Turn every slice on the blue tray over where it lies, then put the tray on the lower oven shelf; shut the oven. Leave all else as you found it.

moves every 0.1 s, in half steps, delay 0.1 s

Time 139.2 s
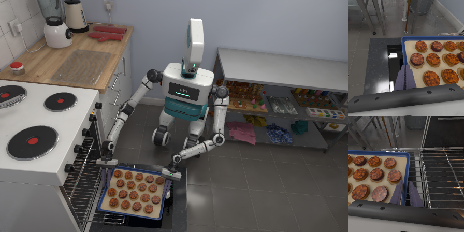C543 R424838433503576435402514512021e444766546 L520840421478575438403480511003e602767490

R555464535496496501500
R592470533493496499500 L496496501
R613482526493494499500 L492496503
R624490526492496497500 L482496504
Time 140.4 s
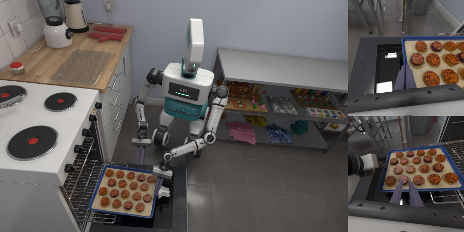C543 R477821471501570428405522520021e460782590 L505840423479575437402480509003e587767493

R491488616541506518500 L480498506
R480498596542502520500 L489498503
R481502566532500516500 L494498503
R489502537521498510500
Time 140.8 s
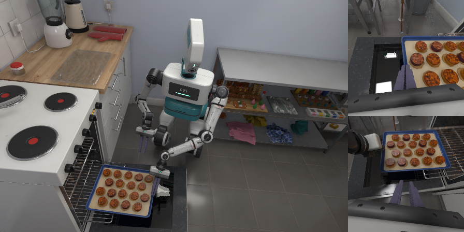C543 R476818493489585448404505529021e463781598 L502840424479575437402480509003e582766494

hold
hold
R500502500
hold
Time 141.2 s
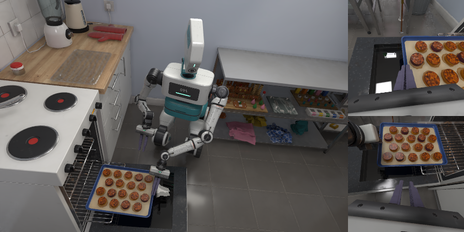C543 R475818496486587453404500528021e462782596 L502840424479575437402480509003e582766494

hold
hold
R500502500
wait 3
L500498503500500500500
B500500499
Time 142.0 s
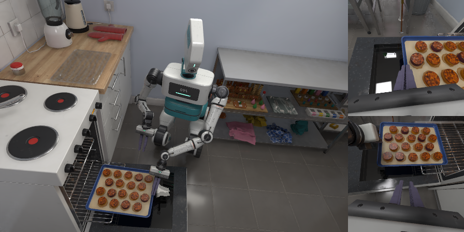C543 R475819496486588454404500528021e462782596 L502840424479575437402480509003e582766494

R500500500500502500500
R499500501 L501498501 B500500498
L503498500 B500500496
R497500503 B500500495
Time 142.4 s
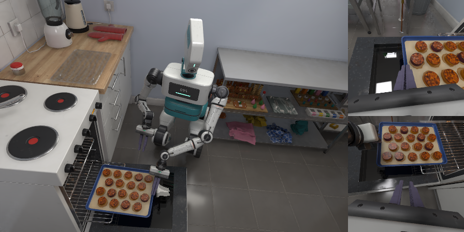C543 R474819497486588454404500529021e462782596 L502840424479575437402480509003e582767494

L503498500 B500500495
R499498501 L507498499499500501500 B500500495
R499498501 L510498499 B500500494
R499500501500502500500 L510498499500500500500e511498492 B500500493
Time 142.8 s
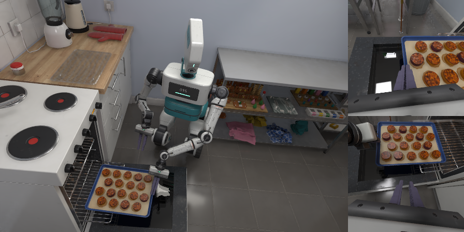C543 R473819498485588454405500531021e462782598 L501840424479575437402480509003e582767493

R499500501 L511498497 B500500492
R499500504 L513498499500500500500 B500500491
L514498497 B500500491
R499500501 L516498496500500500500 B500500490
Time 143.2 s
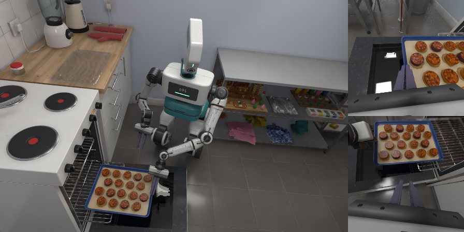C543 R470819501484588455406500534021e463781601 L500840425479575437402480509003e582767491

L518498496500500500500 B500500489
R499500501 L518498496500500500500 B500500488
R497500503500502500500 L520498494499500501500 B500500488
L523498494499500501500 B500500487
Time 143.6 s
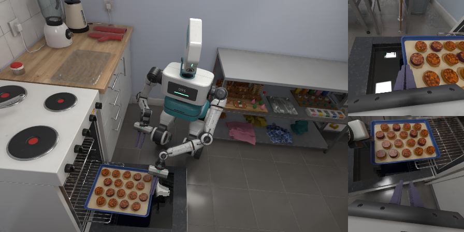C543 R468819504482588455407500537021e464781604 L499840425479575437402480509003e582767490

L524498493500500500500 B500500486
R499500501 L524498493500500500500 B500500486
L524498493500498500500 B500500485
R499498501 L527498493500498500500 B500500484
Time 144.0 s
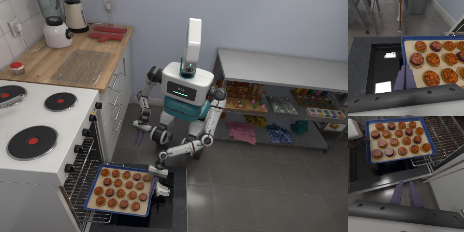C543 R465819508480588456409500542021e465781608 L499840425478575438403480510003e583768488

R500500503 L528498492500498500500e524498490 B500500484
R499500504500502500500 L531498492499498501500e527498490 B500500484
L533498490499498501500e525502492 B500500483
R499500501 L533498490500498500500 B500500482
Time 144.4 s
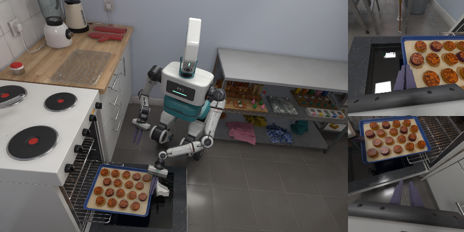C543 R461819513477588457412500547021e467781613 L498840425478575438403480509003e583768485

R499500501 L533498490499498499500 B500500481
L534498489499498499500 B500500481
R499500501 L537498489500498500500 B500500480
L540498489499496501500 B500500480
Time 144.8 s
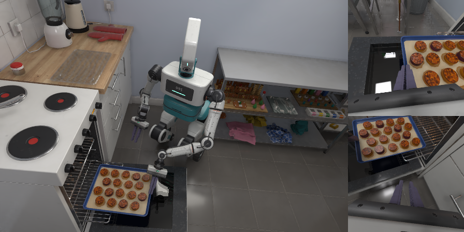C543 R458819518475588459415500552021e470781617 L497840426478575438402480510003e583769482

R500500503 L540498489499496501500 B500500479
R500500503 L541498487500496500500 B500500479
R499500501500502500500 L540498486500496500500e531496489 B500500479
L541498487500496500500e531494489 B500500478
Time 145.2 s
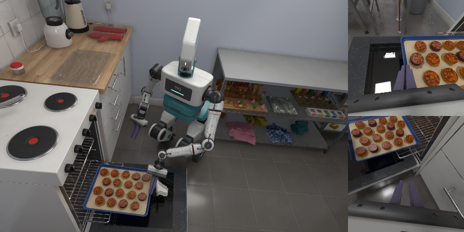C543 R454819524472588460418500558021e473781623 L497840426478575438403480510003e584770479

R499500501 L542498486500496500500e534496492 B500500478
L542498486500496500500e534498494 B500500477
L544498485499496501500e535498493 B500500477
R499498501 L545498486499496501500 B500500477
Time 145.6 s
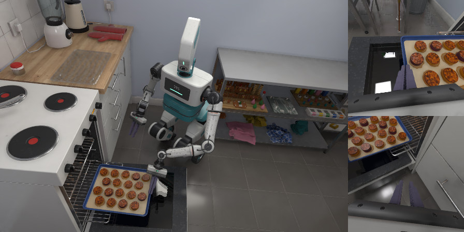C543 R451819531469588463423500564021e476780628 L497840426478575438403480510003e584769475

L547498485499496499500 B500500477
L548498486499494499500 B500500476
L548498486500494500500 B500500476
R500500503 L547498485500496500500 B500500475
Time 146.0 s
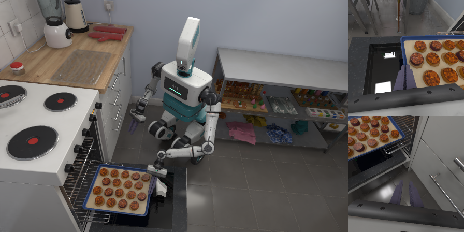C543 R448818539467588465428500569021e480780633 L497840426478575438403480511003e584769472

L548498483499496501500 B500500475
L550498485499494501500e535492490 B500500475
L551498483500494500500e534490489 B500500475
L551498483500494500500e535490490 B500500475
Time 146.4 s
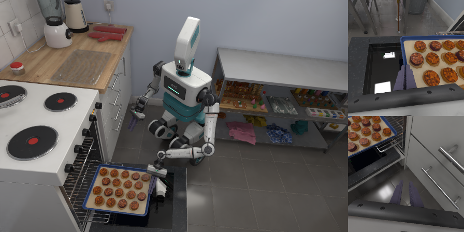C543 R446819547464588467433500574021e485780639 L496840426477575438403480511003e584768468

L551498483500494500500 B500500475
L551498483499494499500 B500500475
L551498483497494500500 B500500475
L551498483499494501500 B500500475
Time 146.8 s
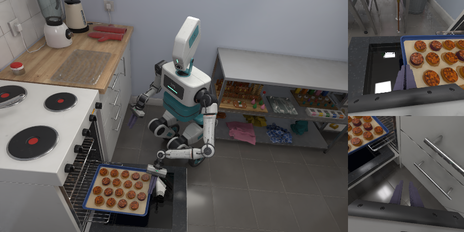C543 R444819555462588470439500579021e491780643 L496840426478575438403480511003e583766464

L552498482500494500500 B500500475
L552498482499494499500 B500500475
R500500500500502500500 L552498482499494499500 B500500474
L551498483500494500500e533482490 B500500474
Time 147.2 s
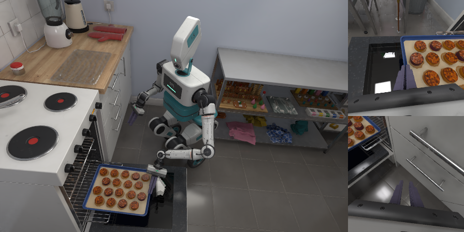C543 R443818563460588473445500584021e496780648 L496840426477575438403480511003e582764460

L551498483499494501500e531480489 B500500475
L551498483499494501500 B500500475
L552498485499494499500 B500500475
L552498485499494499500 B500500476
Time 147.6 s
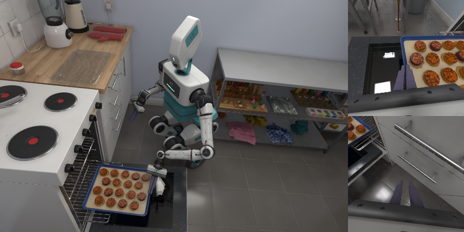C543 R443819571458588477453500588021e502780651 L496840426477575438403480511003e580760456

L551498483500494500500 B500500476
L551498483500494500500 B500500476
L551498483499494499500 B500500476
L550498485497494500500 B500500476
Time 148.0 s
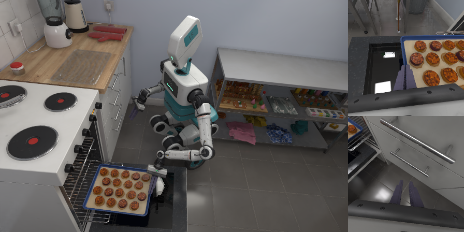C543 R443819579456588480459500591021e508780655 L497840426478575438403480511003e578757452

L548498483497494500500 B500500476
R500500497 L548498483500494500500 B500500477
R500500497500498500500 L548498483500494500500 B500500477
L550498485500494500500 B500500477
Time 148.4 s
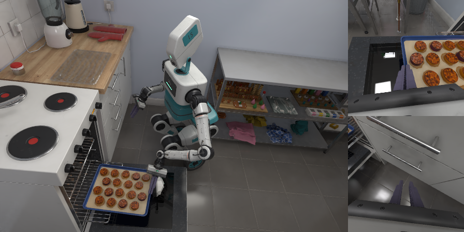C543 R444819586455588483466500594021e514780657 L497840426478575438403480510003e575753449

L547498485499496499500e520476489 B500500478
R499500499 L547498485499496499500e517474489 B500500479
L547498485499494501500e518476490 B500500479
L547498485499494501500 B500500479
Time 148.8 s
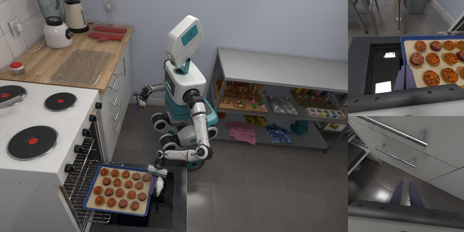C543 R445818593454587486471500596021e520781659 L497840426478575438403480510003e571748445

R501500499 L544500487499496499500 B500500479
L542498486499496499500 B500500480
R500500497 L541498487500496500500 B500500481
L541500487500496500500 B500500481
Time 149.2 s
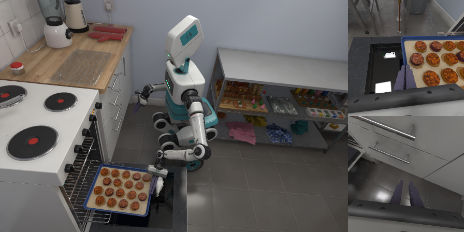C543 R446818599453587489477500597021e525781661 L498840426478575438403480510003e567744442

L541500487500496500500 B500500482
R499500499 L540498489500496500500 B500500482
R500500497500498500500 L538498487499496499500 B500500483
L535498487499496499500 B500500483
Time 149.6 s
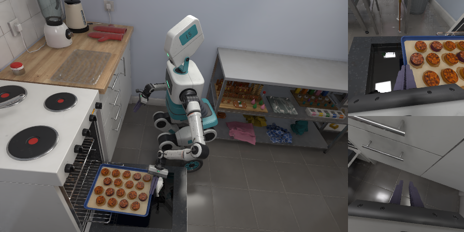C543 R448818605452587491483500598021e530781662 L499840425478575438403480510003e563739440

R499500499 L535498487499496501500 B500500484
R499500499 L534498489499496501500 B500500485
R500500497 L533498490499496499500 B500500486
L533498490499496499500 B500500486
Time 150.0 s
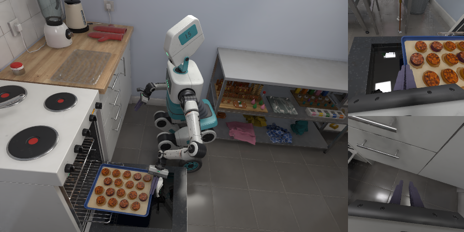C543 R449818609452588493487500599021e534781662 L499840425478575438403480510003e558735438

R499500499 L533498490500496500500 B500500486
R499500499 L530498490499496501500 B500500487
R500500497500498500500 L527500490499496501500 B500500488
R500500497 L527498490499496499500 B500500489
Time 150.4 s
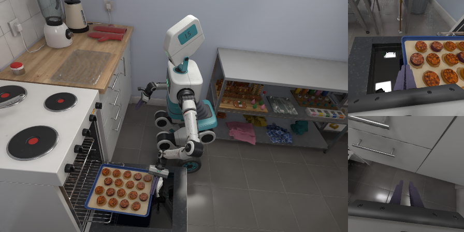C543 R451818613452588495491500600021e537781663 L500840425478575438403480510003e553732437

R497500497 L525498492499496499500 B500500490
L525498492 B500500490
R500500497 L523498492499496501500 B500500491
R500500497 L521498493 B500500492
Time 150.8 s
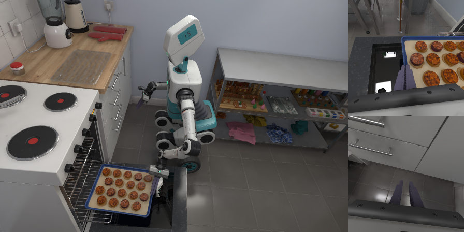C543 R452819615452588496493500600021e540782663 L500840425478575438403480510003e550730436

L518498493497496500500 B500500493
R499500499500498500500 L518498493499496499500 B500500493
L516498493 B500500494
R499500499 L514498494499496501500 B500500495
